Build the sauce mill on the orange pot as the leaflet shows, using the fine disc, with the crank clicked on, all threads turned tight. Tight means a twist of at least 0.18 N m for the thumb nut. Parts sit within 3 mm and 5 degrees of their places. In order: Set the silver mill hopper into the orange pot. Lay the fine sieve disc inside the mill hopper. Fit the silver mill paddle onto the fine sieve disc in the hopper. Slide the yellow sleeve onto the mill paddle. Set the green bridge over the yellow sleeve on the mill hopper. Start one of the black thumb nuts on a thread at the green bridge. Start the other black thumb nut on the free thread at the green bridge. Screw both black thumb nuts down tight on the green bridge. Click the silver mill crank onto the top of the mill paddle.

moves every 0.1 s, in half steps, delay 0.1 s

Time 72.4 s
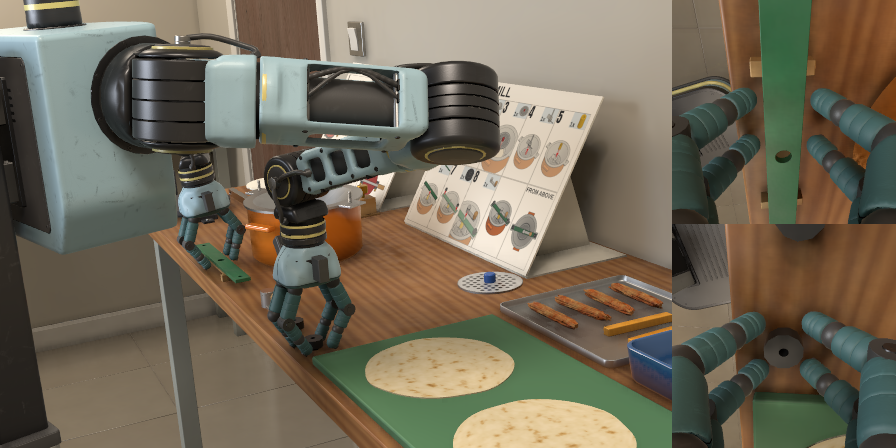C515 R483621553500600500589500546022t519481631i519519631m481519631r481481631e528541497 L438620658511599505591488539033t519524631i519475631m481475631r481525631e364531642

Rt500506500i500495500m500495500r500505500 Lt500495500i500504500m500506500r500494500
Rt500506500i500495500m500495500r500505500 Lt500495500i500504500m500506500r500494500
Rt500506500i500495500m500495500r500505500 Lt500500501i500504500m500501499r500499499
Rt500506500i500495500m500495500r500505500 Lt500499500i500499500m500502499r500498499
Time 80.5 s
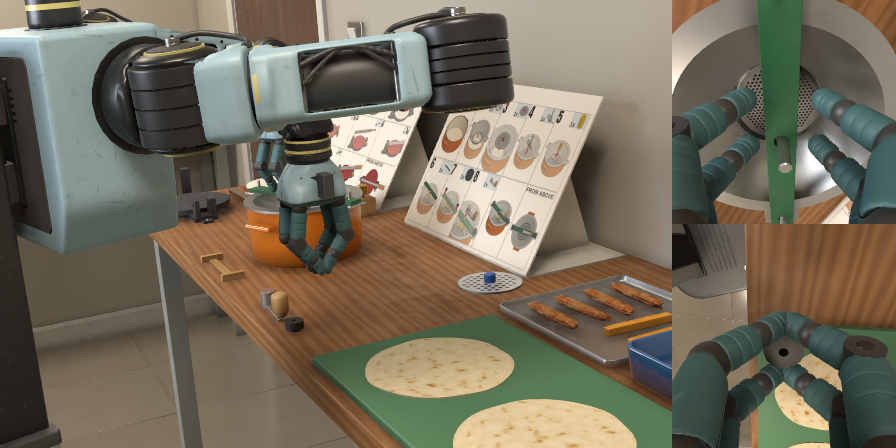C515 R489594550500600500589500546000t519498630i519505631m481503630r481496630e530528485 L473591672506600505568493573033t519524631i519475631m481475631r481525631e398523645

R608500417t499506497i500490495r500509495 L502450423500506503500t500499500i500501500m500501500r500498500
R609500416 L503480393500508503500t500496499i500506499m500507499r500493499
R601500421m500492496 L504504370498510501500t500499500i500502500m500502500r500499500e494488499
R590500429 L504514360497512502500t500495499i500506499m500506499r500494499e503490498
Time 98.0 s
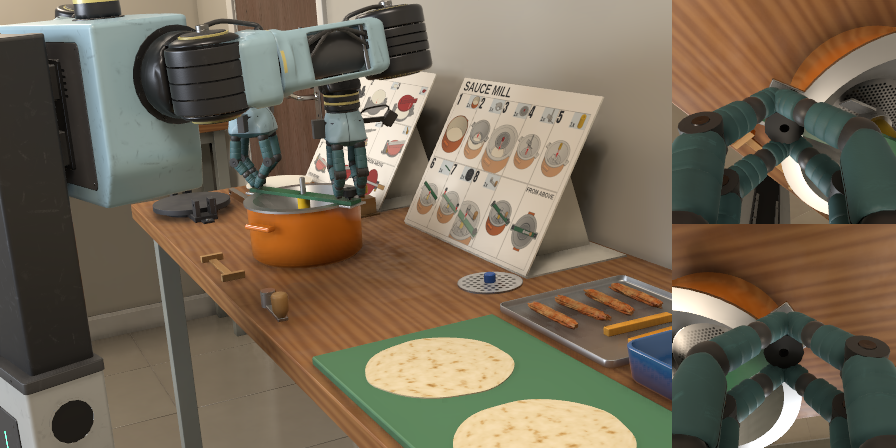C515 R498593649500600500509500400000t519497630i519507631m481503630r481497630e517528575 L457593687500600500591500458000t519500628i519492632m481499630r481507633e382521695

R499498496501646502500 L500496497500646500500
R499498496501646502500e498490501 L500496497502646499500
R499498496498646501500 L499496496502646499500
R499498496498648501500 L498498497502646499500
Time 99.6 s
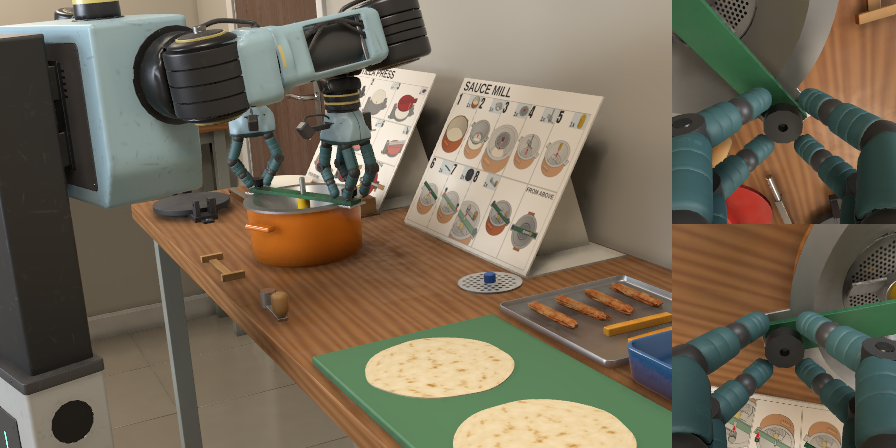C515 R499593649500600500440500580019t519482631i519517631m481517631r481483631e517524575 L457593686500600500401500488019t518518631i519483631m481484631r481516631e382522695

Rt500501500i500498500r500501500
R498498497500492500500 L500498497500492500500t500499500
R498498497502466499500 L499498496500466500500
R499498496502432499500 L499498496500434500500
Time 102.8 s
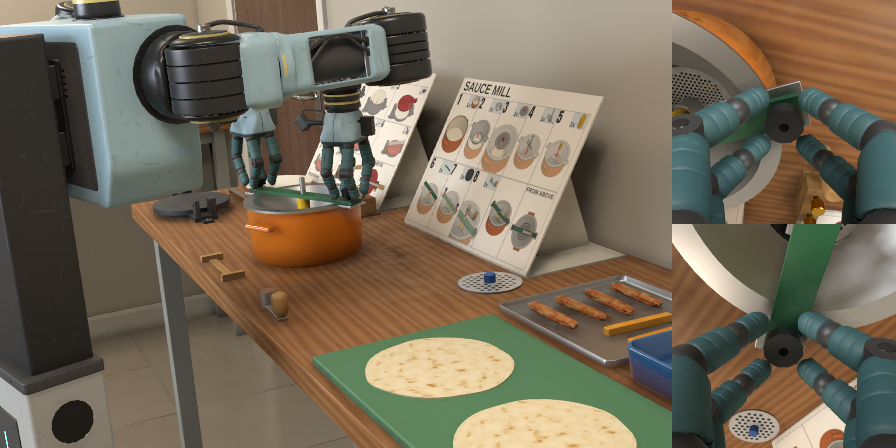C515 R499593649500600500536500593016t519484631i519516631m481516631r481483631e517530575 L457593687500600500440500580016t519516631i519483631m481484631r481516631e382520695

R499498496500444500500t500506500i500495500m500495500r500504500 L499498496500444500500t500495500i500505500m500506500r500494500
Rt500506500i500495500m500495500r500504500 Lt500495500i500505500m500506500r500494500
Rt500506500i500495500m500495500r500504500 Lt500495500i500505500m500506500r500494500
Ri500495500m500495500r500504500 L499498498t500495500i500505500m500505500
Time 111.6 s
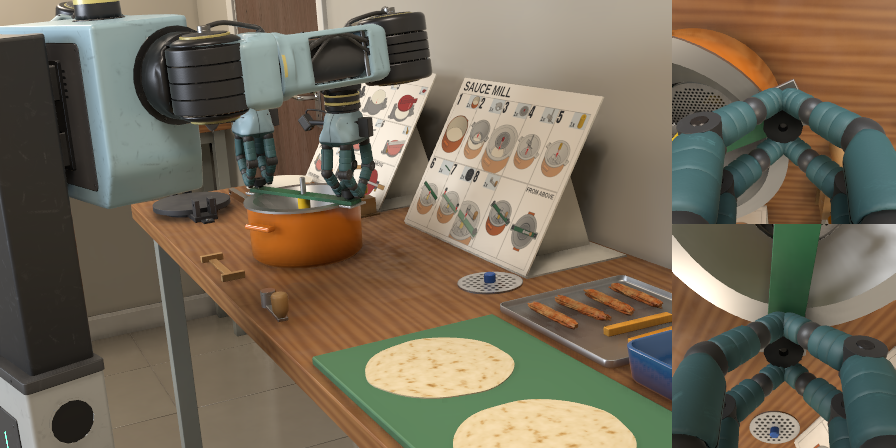C515 R499593649500600500573500569000t519497630i519503630m481503631r481497630e517529575 L457593687500600500481501598000t519504630i519494631m481495630r481505630e382520695

R499498496500642500500 L498498497502642499500
R499498496500644500500 L498498497502644499500i500527483e503502500
R499498496500644500500 L499498498502644499500
R500498497500644500500 L499498498502644499500
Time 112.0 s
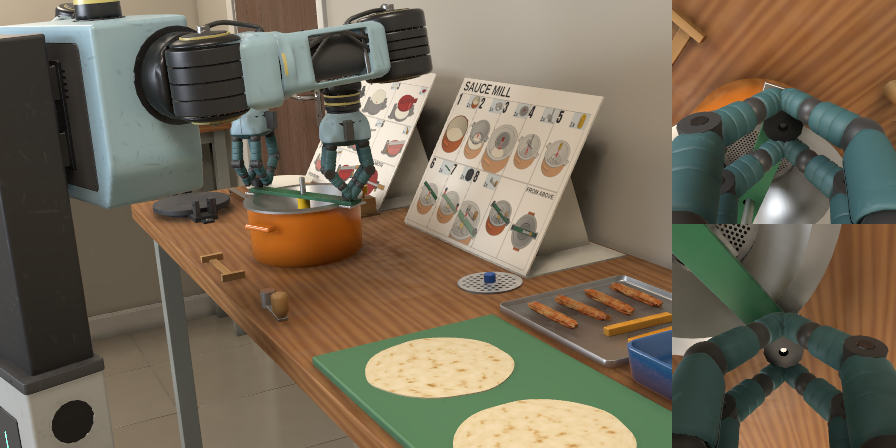C515 R499593649500600500600500506000t519496630i519503630m481503631r481497630e517529575 L457593686500600500549500587000t519504630i519494631m481497630r481504630e382521695

R500498497500642500500 L499498498502642499500
R500498497500642500500 L499498498500642500500e503500500
R499498496500642500500 L499498498500642500500
R499496496500644500500 L499496498502644499500t499486492
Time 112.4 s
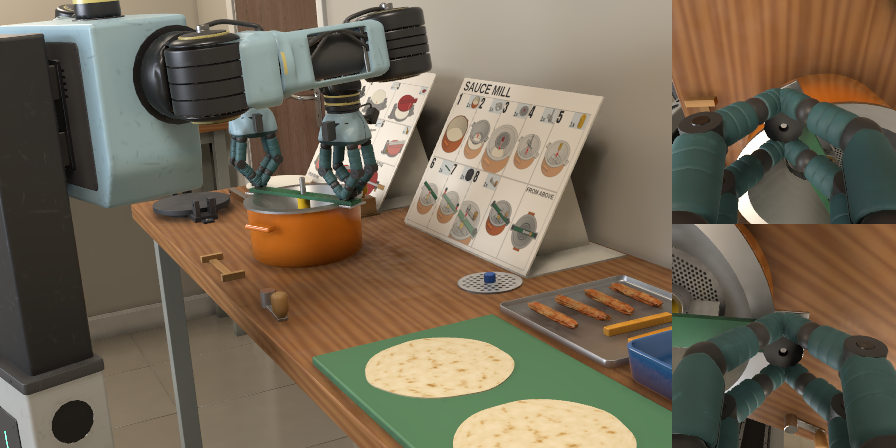C515 R499593649500600500573500432000t519496630i519503630m481503631r481497630e517529575 L457593686500600499597500525000t519502629i519495630m481497630r481504630e382521695

R499496496500644500500 L499496498502644499500r500475484
R499496496500644500500 L499496498502644499500e503502500
R500498497500642500500 L498496497502642499500
R500498497500642500500 L498496497502642499500
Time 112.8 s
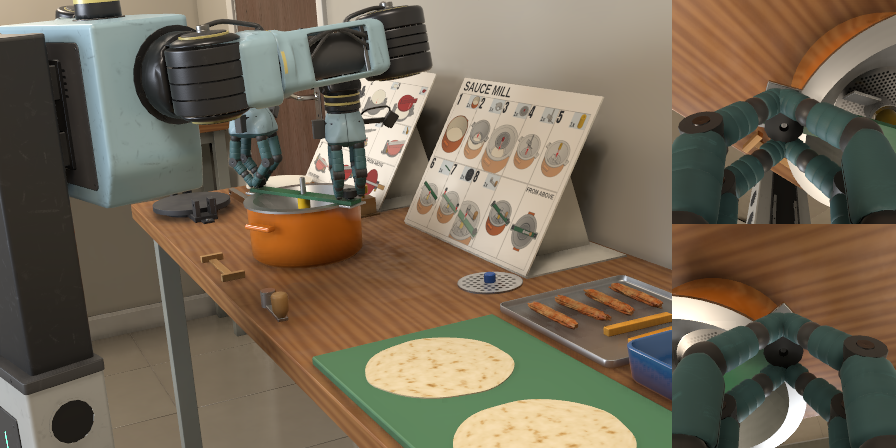C515 R499593649500600500492500400000t519496630i519503630m481503631r481497630e517528575 L457593687500600500580500439000t519501629i519495630m481497629r481505630e382521695

R500496497500642500500r500524484 L498498497502642499500e504498499
R499496496500644500500e496490505 L499498498500644500500m500523485
R499496496500644500500 L499496498500644500500
R499498496500644500500 L499496498500644500500
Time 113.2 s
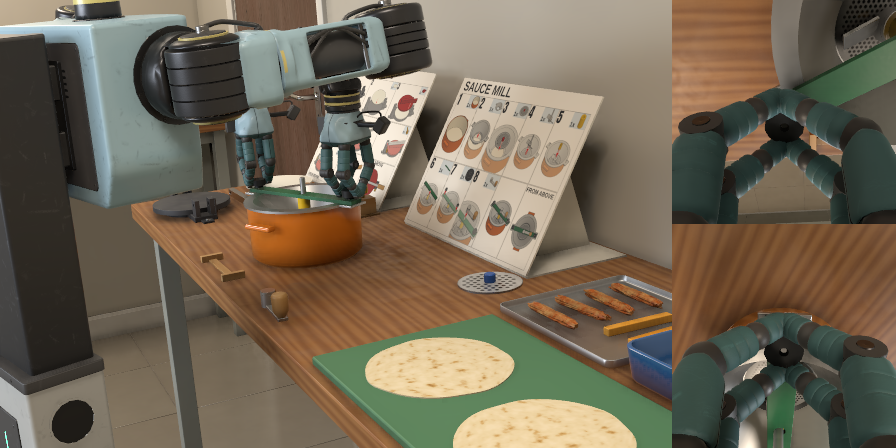C515 R499593649500600500429500429000t519496630i519503630m481504631r481497630e517527575 L457593687500600500522500402000t519501629i519495630m481498629r481505631e382521695

R499496496500644500500t500516491 L498496497502642499500
R499496496500642500500 L498496497502642499500e503500500
R499496496500642500500 L499496496502642499500
R499498496500642500500 L499498496500644500500
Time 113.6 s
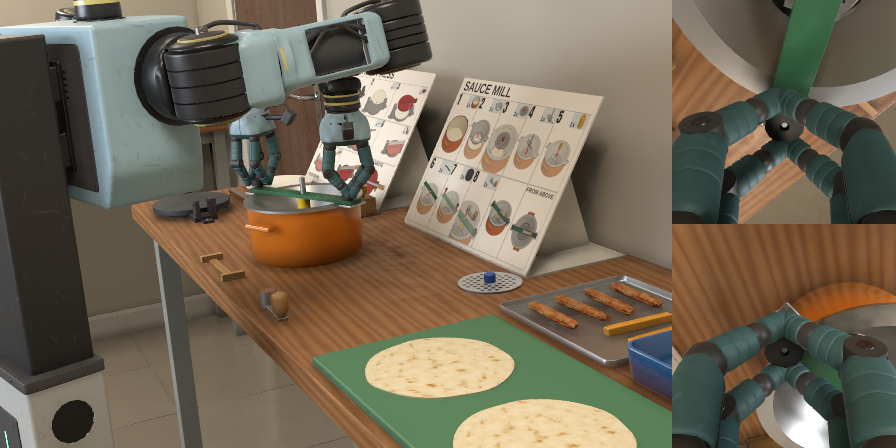C515 R499593649500600500401500512000t519497629i519503630m481504631r481497630e517525575 L457593687500600500437500422000t519501629i519495631m481498629r481506631e382522695

R499498496501638502500i500477485m500473482r500523485 L500498497500638500500r500474483
R499498496501620502500t499508495i500486491m500483489r500514491 L499496498500618500500t500494497i500517490m500513492r500483490e500498500
R499496496501592502500t499495500i500502499m500500497r500497499 L499496498500592500500t500507501i500500497m500496499r500500497
R500496497500558500500t499487502i500513502m500512500r500487502 L499496498500558500500t500515502i500490500m500486502r500510500
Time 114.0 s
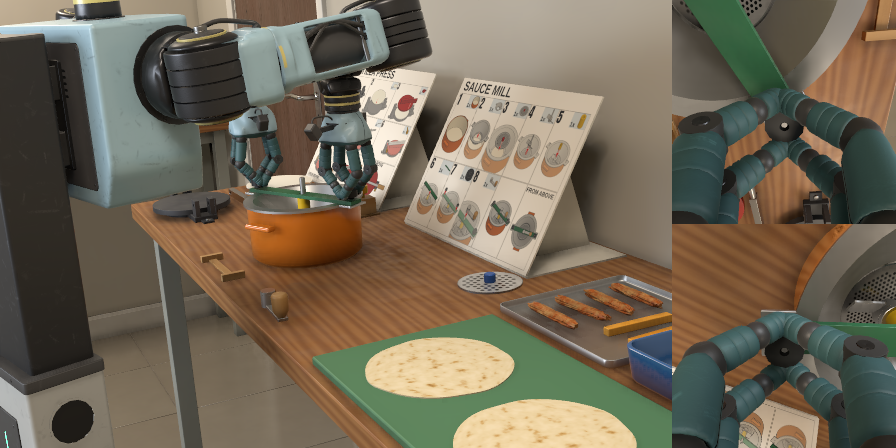C515 R498593649500600501427499568000t519497629i519503629m481505631r481497629e517525575 L457593687500600500403500475000t519502629i519494631m481498629r481506631e382523695

R500496497t500486502i500515502m500513500r500485502 Lt499516502i500487501m500485502r500512501
Rt500489502i500515502m500513501r500485502 Lt499512502i500488502m500485503r500512502
Rt500496500m500506500r500493501 L499500496t500504501i500494501m500493501r500505501
Ri500502500m500501500r500498500 Li500499500m500498500
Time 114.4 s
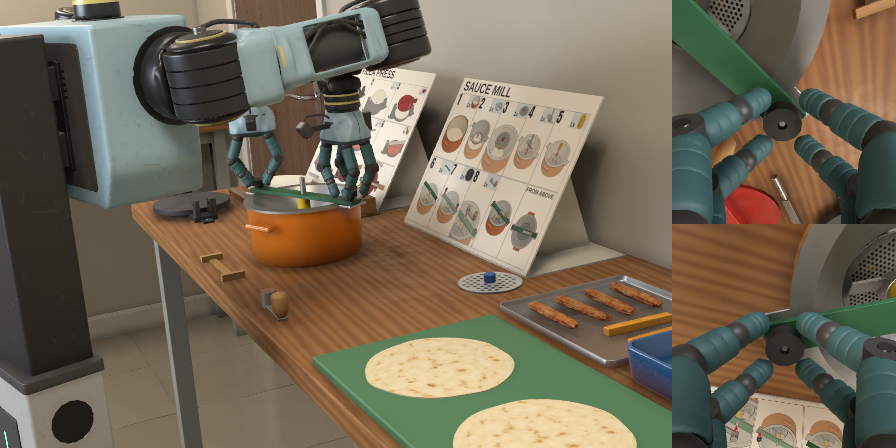C515 R499593649500600501441500581019t519482631i519517631m481517631r481483631e517524575 L457593687500600500400500493019t518518631i519483631m481483631r481517631e382522695

Rt500501500i500499500r500501500 Lt500499500m500501500
Ri500498500
hold
R498498497
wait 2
R499500496500494500500 L500498497500494500500
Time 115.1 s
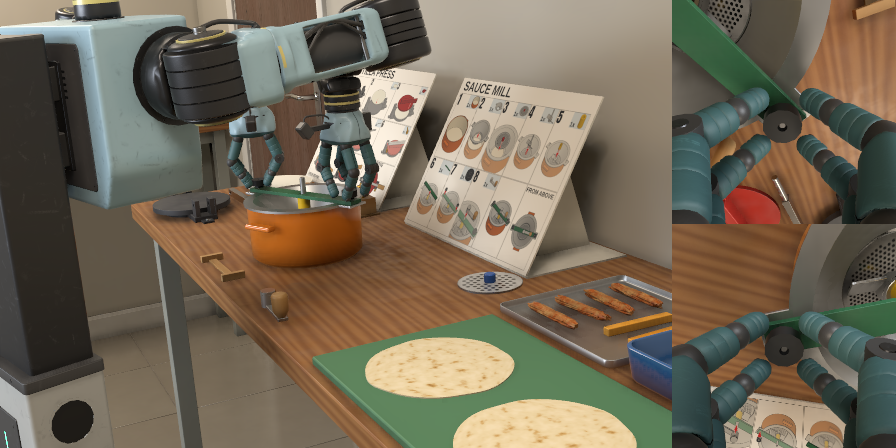C515 R498593649500600500441500581018t519483631i519517631m481517631r481483631e517524575 L457593686500600500400500493019t518518631i519483631m481483631r481517631e382522695

R499500496500468500500 L500498497500468500500
R499500496500436500500 L500498497500436500500
R500498497500402500500 L498498497500402500500
R499498498500380500500 L498498497500380500500e504494499
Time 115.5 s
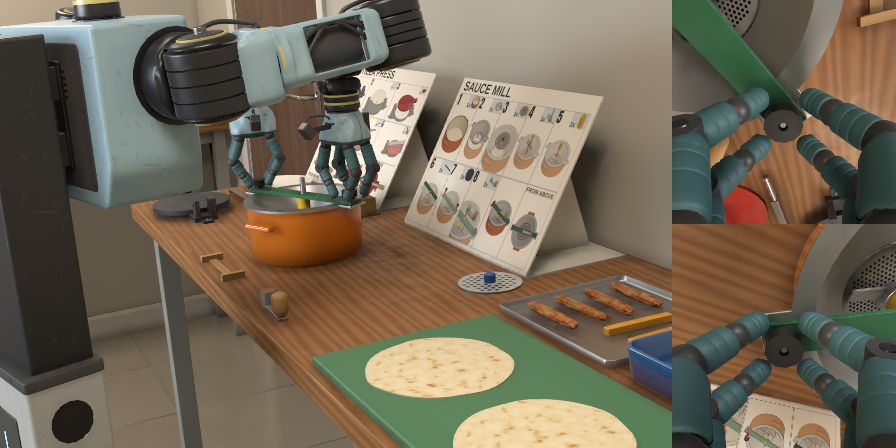C515 R498593649500600500430500571018t519483631i519517631m481517631r481483631e517525575 L457593687500600500402500479019t518518631i519483631m481483631r481517631e382522695

R499498498500366500500 L498498497500366500500
R498500497502360499500 L500498497500360500500
R499500496502358499500 L500498497500358500500
R499500496502358499500 L500498497500358500500
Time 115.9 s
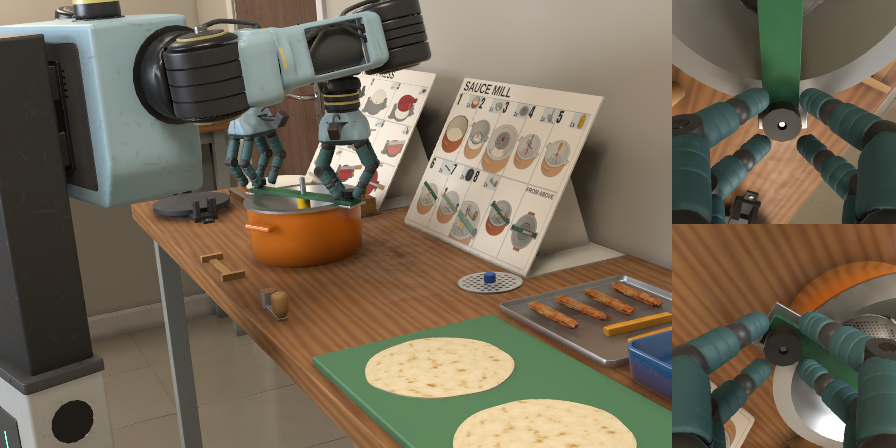C515 R498593649500600500400500508018t519483631i519517631m481517631r481483631e517526575 L457593687500600499439500420019t518517631i519483631m481483631r481517631e382522695

R500498497500358500500 L500498497500358500500e504496499
R500498497500358500500 L498498497501358502500
R499498496500356500500 L498498497501358502500
R499498496502356499500 L498498497501358502500
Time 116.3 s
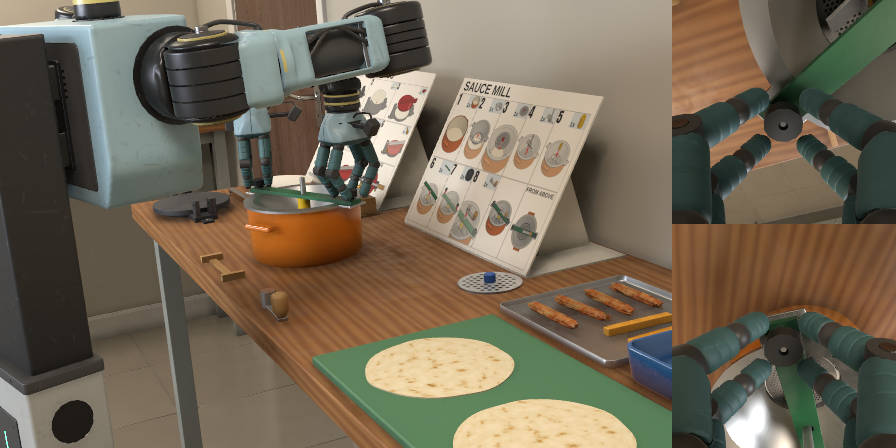C515 R498593649500600500431500427018t519483631i519517631m481517631r481483631e517527575 L457593687500600500525500403019t518517631i519483631m481483631r481517631e382521695

R499500496502356499500 L500498497500356500500e507496500
R499500498502358499500 L500498497500356500500
R499498498502358499500 L500498497500358500500
R499498498502358499500 L499500496500358500500
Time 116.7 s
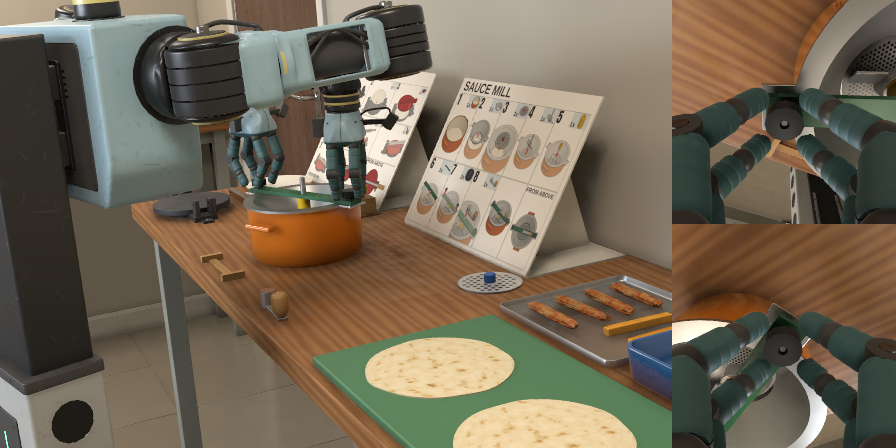C515 R498593649500600500505500400018t519483631i519517631m481517631r481483631e517528575 L457593687500600500587500451019t518517631i519483631m481483631r481517631e382521695

R499498496502358499500 L499500496500358500500e504496499
R499500496500356500500 L500498497500356500500
R499500496500356500500 L500498497501356502500
R500498497500356500500 L500498497501358502500
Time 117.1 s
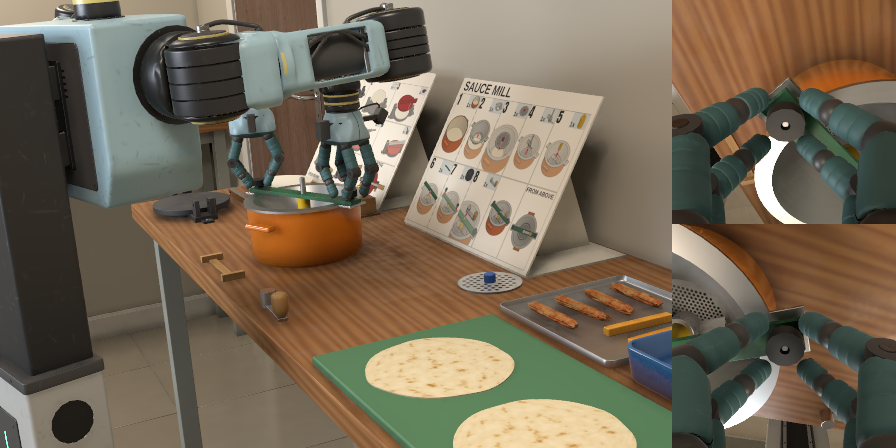C515 R498593649500600500568501427018t519483631i519517631m481517631r481483631e517529575 L457593686501600500598500518019t518517631i519483631m481483631r481517631e382521695

R500498497502358499500 L499498498500358500500e504494499
R500498497502358499500 L499498498500358500500
R500500497502358499500 L498498497500358500500
R499500496502358499500 L499498496500358500500
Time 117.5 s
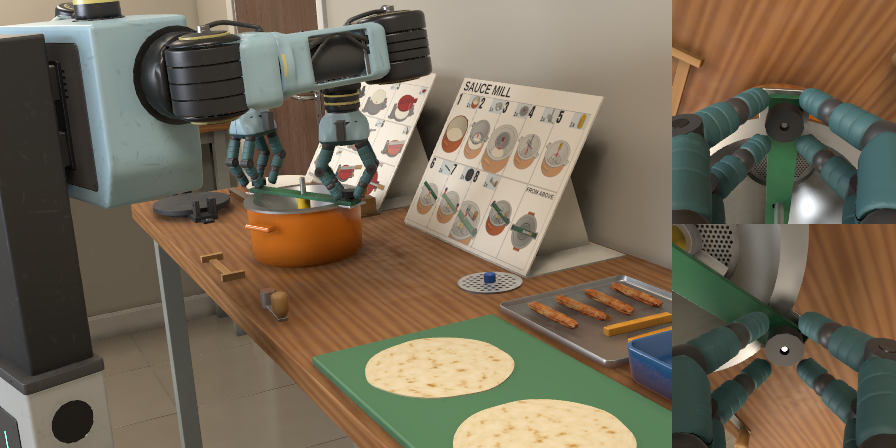C515 R498593649500600500600500499018t519483631i519517631m481517631r481483631e517530575 L457593687500600500555500583019t518517631i519483631m481483631r481517631e382520695

R500498497500358500500 L499498496500358500500
R500498497500358500500 L500498497500356500500e504494499
R499498498500356500500 L500500497498356501500
R498500497500360500500t500505500i500495500m500496500r500505500e498498501 L500500497500360500500t500495500i500505500m500505500r500495500
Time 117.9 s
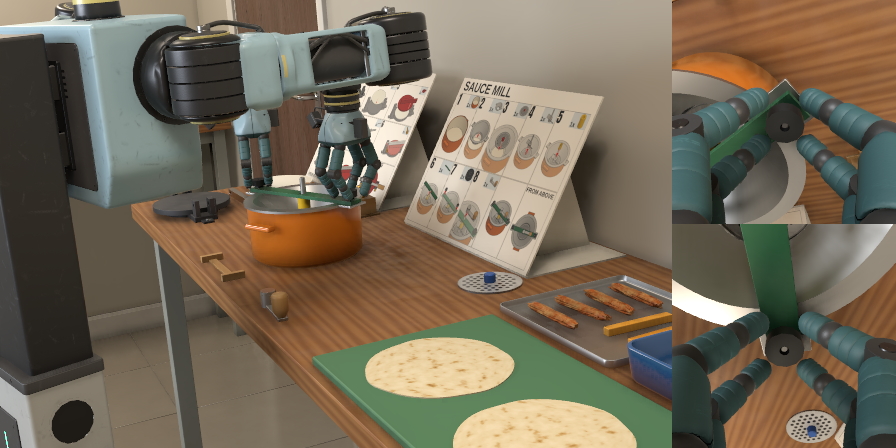C515 R498593649500600500571500571018t519483631i519517631m481517631r481483631e517530575 L457593686500600500479500598019t518517631i519483631m481483631r481517631e382520695

R499498496502378499500 L500498497500380500500
R499498496502404499500t500506500i500495500m500496500r500505500 L498498497500406500500t500495500i500505500m500505500r500495500
R500498497500440500500t500506500i500495500m500496500r500505500 L498498497500440500500t500495500i500505500m500505500r500494500
Rt500505500i500495500m500496500r500505500 Lt500495500i500505500m500505500r500495500
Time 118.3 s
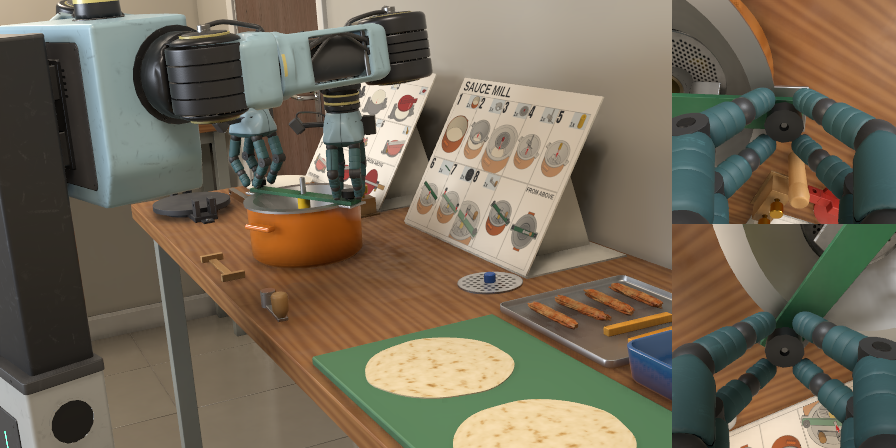C515 R498593649500600501507499600009t519488631i519513631m481514631r481487631e518530574 L457593687500600500420500561009t518513631i519487631m481487631r481513631e383519695

Rt500506500i500495500m500496500r500505500 Lt500495500i500505500m500505500r500494500
Ri500495500m500496500r500505500 Lt500495500i500505500m500506500r500494500
Ri500495500m500496500r500505500 Lt500499499i500501499m500502499r500498499
Rm500496501 Lt500494497i500509496m500510495r500491495
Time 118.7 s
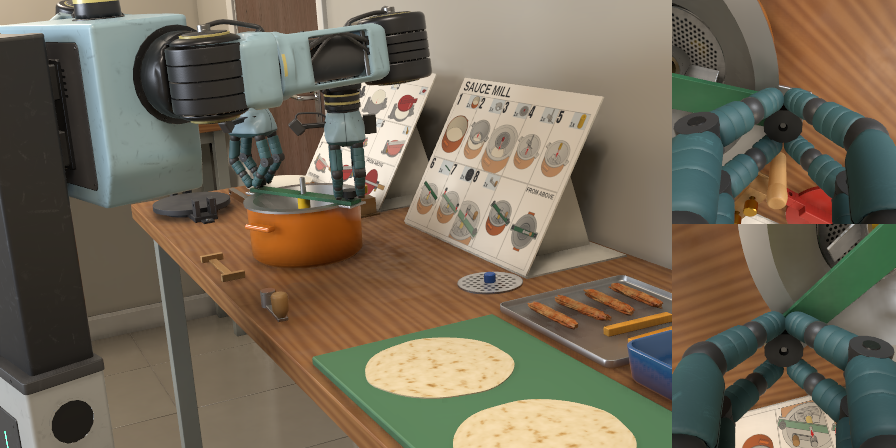C515 R498593649499600500494500600000t519494632i519508631m481509631r481492631e517530575 L457593687500600500413500549000t518507631i519492631m481492632r481507632e383519695

R499500496502516499500t500504498i500495498m500497499r500505498 L500498497500516500500t500489495i500516493m500517492r500483492
R499500496502546499500t500509496i500488494m500490495r500511494 L500498497500546500500t500490496i500514494m500515493r500486493
R499500496500582500500t500512494i500483491m500485492r500516491 L500498497500582500500t500491496i500514493m500514493r500486493
R499498498500612500500t500515492i500478488m500480489r500521488 L499498496500612500500t500491495i500516491m500516491r500484491e503500500
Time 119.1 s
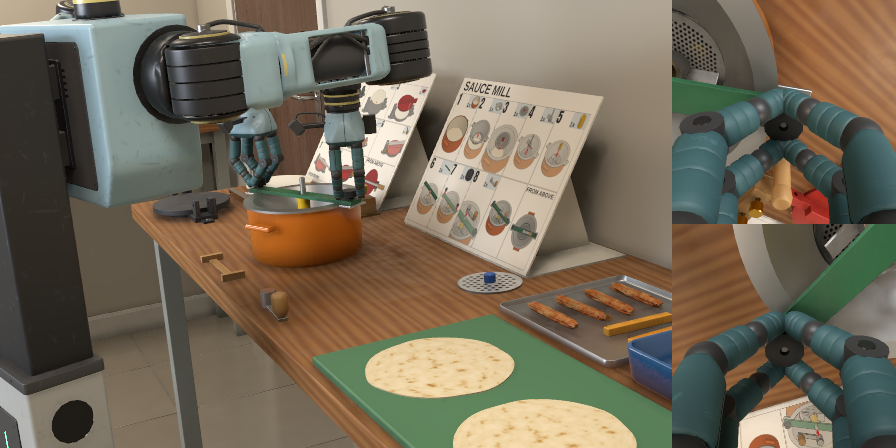C515 R498593649500600501503499600000t519495632i519507632m481507631r481495631e517530574 L457593687500600500417500556000t519502629i519496630m481497630r481503630e383519695

R499498498500630500500t500515492i500478487m500479488r500521488 L499498496500630500500t500489494i500519489m500518489r500481489
R499498498500638500500t500517491i500475485m500477486r500523486 L499498496500638500500t499487493i500521487m500521487r500478487
R499498496501642502500t500518489i500473483m500477485r500523485 L498498497500642500500t499486492i500524485m500523485r500476484
R499498496501642502500t500520489i500472482m500475484r500524484 L499498498502642499500t499485491i500525484m500524484r500474483e500500500
